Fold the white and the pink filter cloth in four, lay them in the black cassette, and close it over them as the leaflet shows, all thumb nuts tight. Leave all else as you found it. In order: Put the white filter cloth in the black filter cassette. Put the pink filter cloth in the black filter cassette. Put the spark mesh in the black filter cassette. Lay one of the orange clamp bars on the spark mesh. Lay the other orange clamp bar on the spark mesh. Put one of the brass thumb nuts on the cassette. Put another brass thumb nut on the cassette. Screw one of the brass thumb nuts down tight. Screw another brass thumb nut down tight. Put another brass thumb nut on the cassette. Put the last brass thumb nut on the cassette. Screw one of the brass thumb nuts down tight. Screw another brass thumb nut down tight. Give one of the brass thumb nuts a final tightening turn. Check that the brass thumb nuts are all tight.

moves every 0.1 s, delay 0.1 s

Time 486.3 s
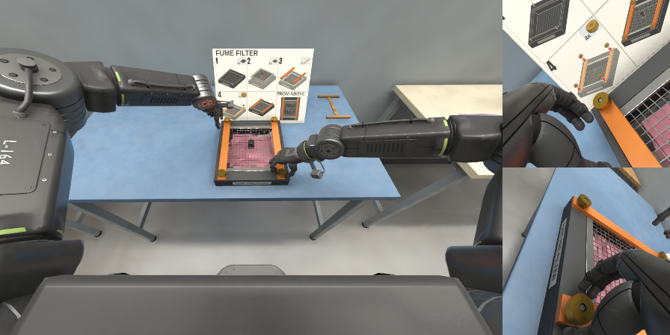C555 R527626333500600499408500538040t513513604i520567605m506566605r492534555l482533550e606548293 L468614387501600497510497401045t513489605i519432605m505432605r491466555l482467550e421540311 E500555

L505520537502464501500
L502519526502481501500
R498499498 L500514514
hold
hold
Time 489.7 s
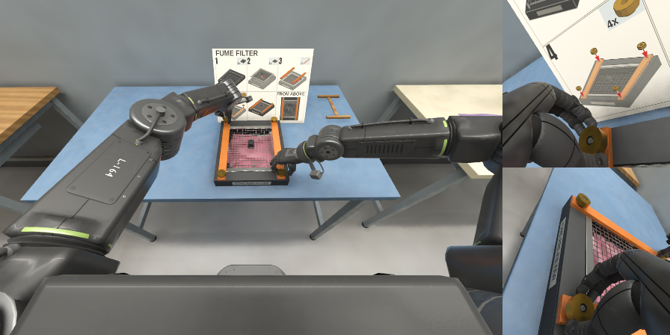C555 R526626333500600499408500540024t513522604i519559605m506558605r492534555l482533550e606549293 L473626404500600500548500412025t513480605i520442605m505442605r491466555l482467550e453562316 E500555

R499499499501514500500t505535482i498482494l501500498 L498499498500514500500m500512495l501499498
R498499499501518500500t505536482i498481494m499480492r500500498l501500498 L498499498500518499500t502475490i498514496m500514495r500500498l501499498
R498499499500521500500r500500498 L498499498500520499500t502471488i498516495m499515494r500500498
R499499500500521500500m499480491r500500498l500500498 L498499498500521499500t501468485i498518494m499516493r500500498l500500498
R499500500500521500500t505535482i498484494m499481491r500500498l500500498 L499499498500521500500t500466482i498519493m500517492r500500498l500500498
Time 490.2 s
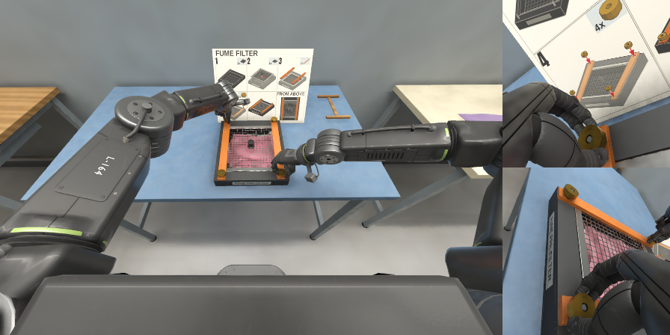C555 R526626333500600499416500555020t512524604i520556605m505557605r492534551l483533547e607551292 L473626404500600500532500405021t516476604i519443605m505444605r492466552l482466546e446560316 E500555

R499500500501515500500t505531486i498486495m499483493r500500498 L499498499500516500500t499467483m501515493r500500498
Rt504528488i498488496m498486494r499500498l500500498 Lt497468484i498518493r500499498l500500498
R499499500500504500500t504526490i498489497m499486495r499501498 Lt495470486m499514494r500499498l500499498
Rt505525491i498490497m499487495l500501499 Lt493472487i499517494m499512494
R500500500t505524491i499491497 Lt492474488i500515495m500511495r500499499
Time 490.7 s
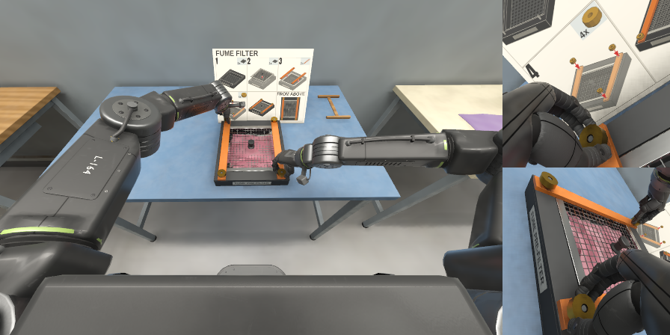C555 R526626333500600499428500570021t511523604i520556605m506557605r492534548l482533544e608554291 L473626404500600500514500401019t520476604i518443605m504445604r492465548l482466543e442560316 E500555

Rt505523491m499488495r500501499 Lt491476490i500514496m501509496r500499499
Rl500501499 L499499498t496482494i499510497m501507497
R500500499501503500500t505527489i498489497m499486494r500501499 Lt497493498i499503499m500503499
R500499499501505500500t506532486i497486496m499483493 L499498498t501500500i499499500m499500500r500501501
R500499499500507500500t506534483i497485495m499482492r500501500 L500496498t500501500i499499500m500499500
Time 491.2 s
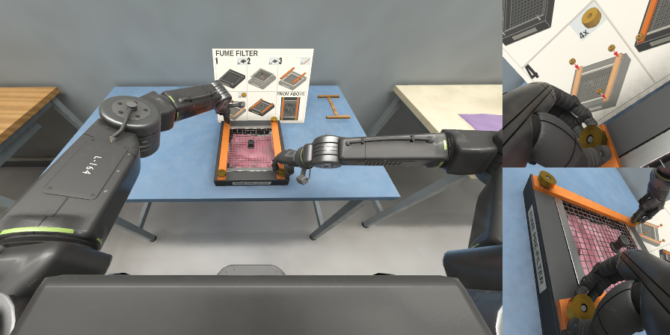C555 R526626333500600500430500571021t512523604i520556605m506557605r492535547l482535543e608555291 L473626404500600500514500401021t519477604i520443605m504445604r492464547l482465543e441560316 E500555

R500499500500508500500t506536483i497483494m499480492 L499491498t500501500i500498500m500498500e500493500
R499499500500508500500t506534484i498483494m499481492 L498481495t499502500i500498500m500498500
R500500500500509500500 L495472491500501500500t498507500i500494500m500494500r500500501l500500501
R500500499500509500500t506531486i498486495m498484493 L486470478500506500500t496512500i500489500m501488500r500501502l501502502
R500500499500509500500t506527489i498488496m498486494 L477472464500511500500t495513500i500488500m501487500r500501505l500501504
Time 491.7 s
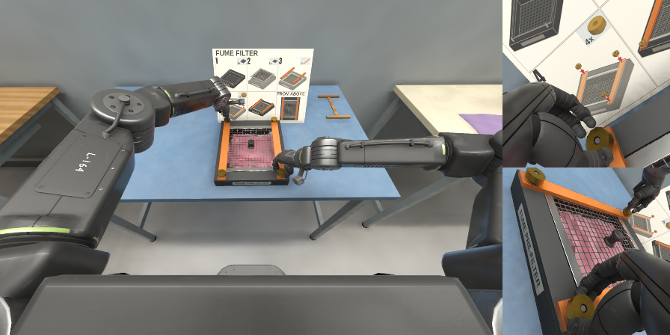C555 R526626333499600500436500577021t512523604i521555605m507557605r492536547l482535543e608556291 L472621403500600500513500401028t519480604i520439605m503441605r492465548l482465543e439556316 E500555

R499500499500508499500t506524491i498490497m498487495 L467477447500517500500t495509500i500493500l500501503e425465477
R499500499500508499500t505522493i498491498m498488496e496501504 L461482436499520500500m501496500e420468467
R500500499500508500500t505521493i498492498 L457485429499522499500r500500502l500500501
R500500499500509500500t506520494 L456488426498522499500r500500502l500500501
R500500499500509500500t506519494i498493498m500489496 L456488425498523500500t499500500l500500501
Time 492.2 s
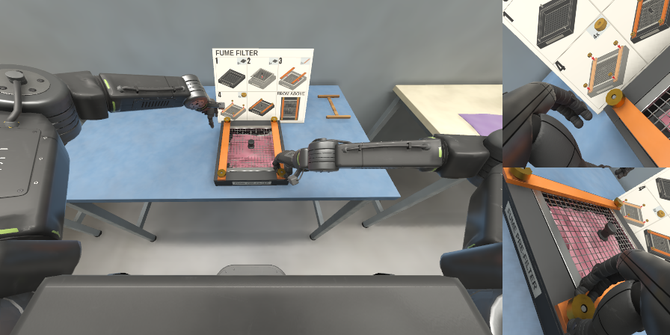C555 R526626333500600499445500584021t512522604i520556605m505557605r492536547l482535543e608557292 L461612385499600501492501400052t513493604i520428605m505428605r492467553l482467547e412543307 E500555

R500500499500509500500t506521493i498492497m500488496 L456489425498523500500l500500501e433495439
R500500499500509500500t507524492i498490497m500487495 L456489425499523500500l501500502e437505432
R500500499501509500500t507527490i498489496m499485494 L456489426499523500500r500500501e442514426
R500500499501509500500t508530488i498487496m499484493 L456488426499523500500e449518420
R500500499500509500500m500483493 L456488427499523500500l500500501
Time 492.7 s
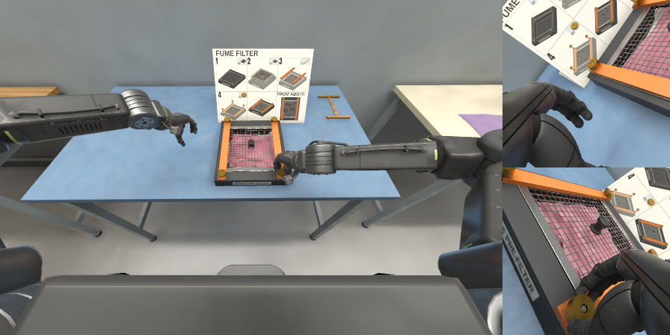C555 R526626333499600499455500589021t511523604i520556605m505557605r492536547l482535543e607559293 L443608357500600501463501407053t513493604i520428605m505428605r492467555l482467549e384542283 E500555

R500500499500509500500i497487496 L457488427499523500500
R500500500500508499500t509529488m500484494 L460489430499522499500
R500500499500506499500t509527489i497488496m499485494 L471492448499517499500
Rt509525491m499486495
Rt510523492i498489497m500488495 L494498487
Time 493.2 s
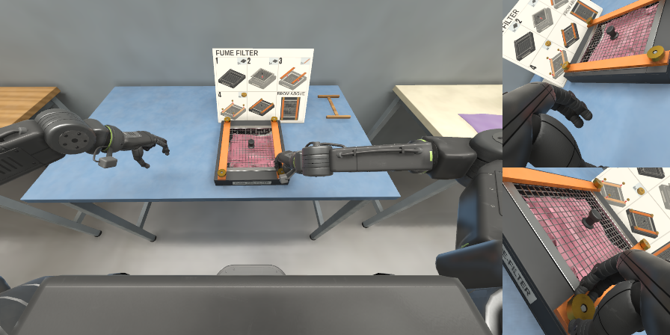C555 R527626334500600500466500594021t510523604i521556605m505557605r492536547l482535543e606560295 L426603329500600502437501422052t513493604i520428605m505428605r492467556l482467550e371554248 E500555

Rt511522492i497490497
Rt511521493i497491497m500489496
Rt510520493
R499499499500502500500t509521493i498490497
R499499499500510500500t509523492i498488497m499488496
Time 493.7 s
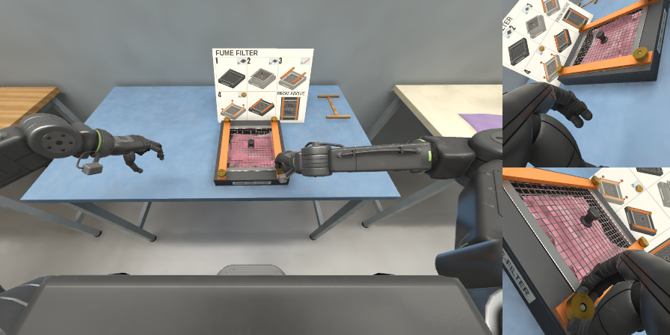C555 R527626334500600500466500594021t512523604i520557605m505556605r492536547l482535543e605560294 L425603327500600501435501424052t513493604i520428605m505428605r492467556l482467550e370554247 E500555

R499500499500519500500t510526490i498487496m499487495
R499500499500527500500e484505514
R498500498500529500500m500489495e480498518
R498499499501523500500t510524491m501490496
hold
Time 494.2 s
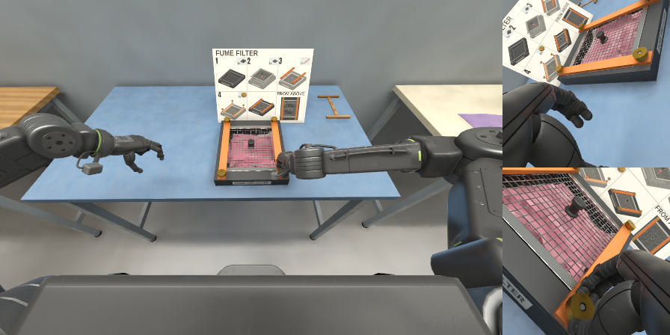C555 R527626334500600499493501600020t510523604i519556605m504555605r492536547l482535543e600561299 L425603327500600500435500424052t513493604i520428605m505428605r492467556l482467550e370554247 E500555

Ri499489497
Rt513523492m499490496
Rt513522492
Rt513521493i498490497
R499500499500502500500t513520493m500491496e497496503
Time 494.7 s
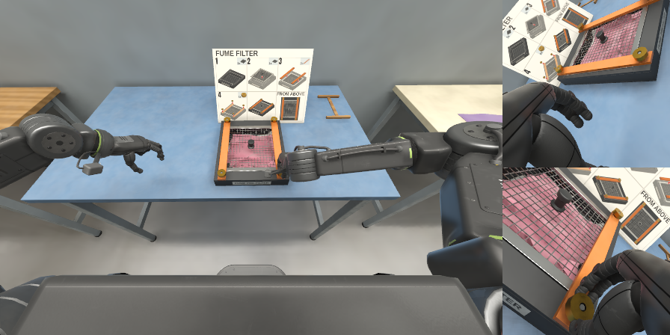C555 R527626334500600500501500600020t509523604i520556605m505556605r492536547l482535543e599561300 L425603327500600500435500424052t513493604i520428605m505428605r492467556l482467550e370554247 E500555

R499500499500508500500m500491497e492494507
R498500499500515501500t513519494e482484514
R498500498500521500500t513520493e471470521 Le500500500
R498500499500523500500e464461523
R499500499500519500500e468467518
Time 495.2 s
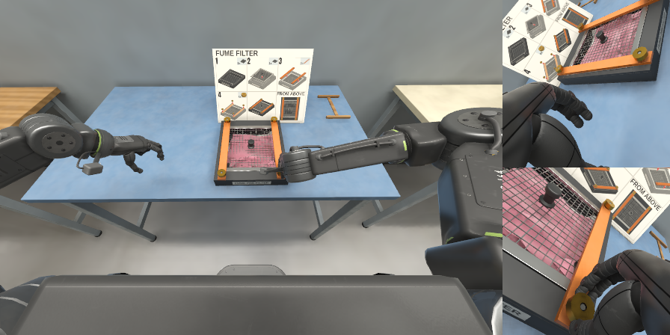C555 R526626334499600500518500598021t509523604i520556605m506557606r492536547l482535543e592553305 L425603327500600500435500424052t513493604i520428605m505428605r492467556l482467550e370554247 E500555

Rm499489496
Rt514522493i498489497
hold
hold
hold
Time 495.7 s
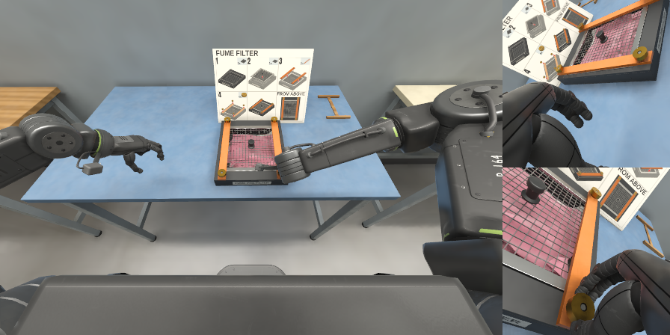C555 R527626334499600500528500596021t508523604i520556605m505557606r492536547l482535543e588548307 L425603327500600500435500424052t513493604i520428605m505428605r492467556l482467550e370554247 E500555

Rt511516496i498492498m500491497 L512501501t500496500i500503500m500503500
Rt504506499i499497499m500497499e495494502 L525503502t500494500m500502500
Rt500499500i500501500m500501500 L536505504t501481498i500509500m500508499r500500498l500500499
R500499499500498500500t501499500e493487502 L543506505500499500500t500499500i500501500m500500501r500499500l500501500
R500499499500488500500t502498500i500502500m500502500 L550510508500494500500i501500500m500501500
R500498499500475499500t502498500i500502500m500502500e515492491 L558515509500489500500i500498500m500499501r500500501l500500501
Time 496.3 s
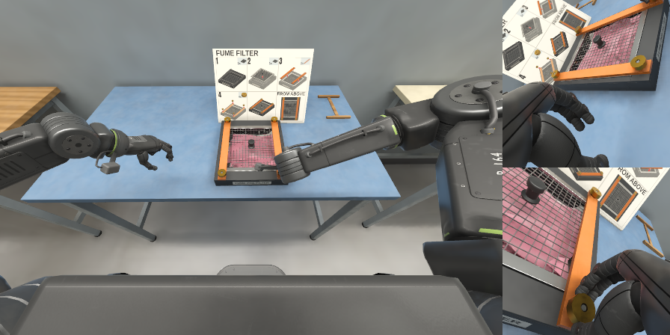C555 R526626334499600500527500596025t507521604i520558605m505559606r492536547l482535543e587545307 L436605329500600500436500423038t513483604i520434605m505433605r492466555l482467550e372550258 E500555

R501498499500463499500t502494500i500506500m500505500r500499501l500499501 L565521511500484500500
R502498499500456500500t504491500i500508500m500508499r500499504e537504477 L569524511500482500500
R502497499500450500500t503493500i500506500m500505499r500499503l500499503e543508472 L565524509501484499500
R502497499500444501500t503497500r500499506e543511469 L556522506501488499500
R501498498500439501500r500499504l501499505e535510472 L543521502
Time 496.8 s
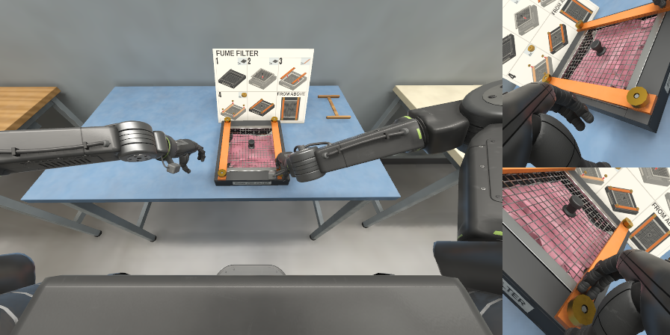C555 R526626333501600499482501598040t511513604i520565605m505566605r492535550l482534544e596545301 L457613333499600498451498413044t513489604i520432605m505433605r492466556l482467551e382546280 E500555

R501498498501439501500r500499504e527506477 L531519499501496499500
R500497500502455502500r500500502 L518513497
L509507497
R499497502501489502500l500500501
Rl500500501
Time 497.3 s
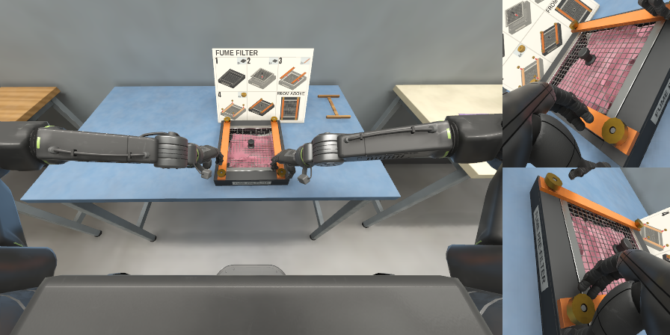C555 R526625333501600500423501564041t512512604i520566605m505566605r492534555l482533549e606546293 L469619333499600499457499410044t513489604i520432605m505433605r492466556l482467551e390549292 E500555

hold
R500500499
hold
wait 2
L500500500
L501500501
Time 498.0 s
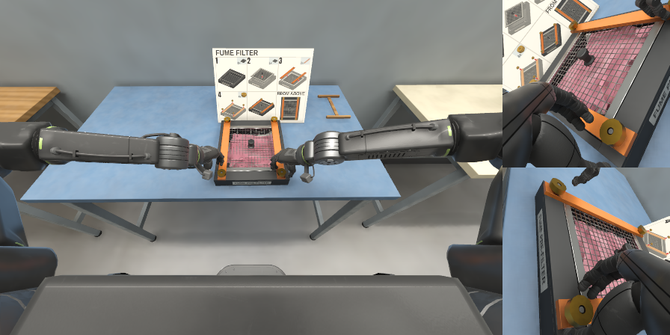C555 R526625333500600500422500562041t512512604i520566605m505566605r492534555l482533550e606546294 L469619333500600499457499410044t513489604i520432605m505433605r492466556l482467551e391549292 E500555

hold
hold
hold
hold
L506502499
R501499499 L512506498e512500512
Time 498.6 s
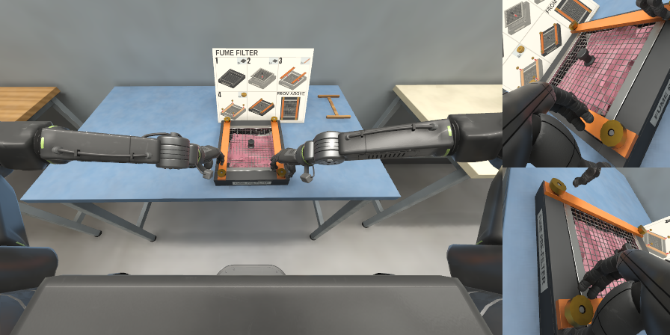C555 R526625333500600500422500562041t512512604i520566605m505566605r492534555l482533550e606546294 L470620333500600499456499410044t513489604i520432605m505433605r492466556l482467551e391550293 E500555

R501500499501499500500 L514509498e512503513
L512511498
R501501499 L507513498
R500501499500500500500 L504513499
R500501499 L501510498
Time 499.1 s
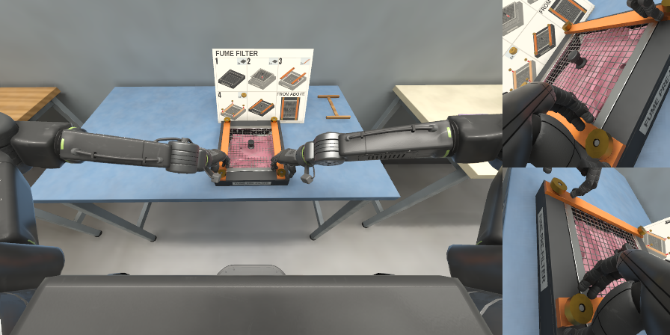C555 R527626333500600500421500562041t512512604i520566605m505566605r492534555l482533550e606547293 L474624333500600499457499410044t513489604i520432605m505433605r492466556l482467551e394551296 E500555

L500505499
hold
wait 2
Rt500503500i500497500m500498500 L500499499500501500500t500497500i500503500m500503500
R499500499500501500500t500509500i500492500m500492500 Lt500491500i500508500m500509500
R499500499500502500500t500512500i500489500m500489500 L500499499500502500500t500488500i500512500m500512500
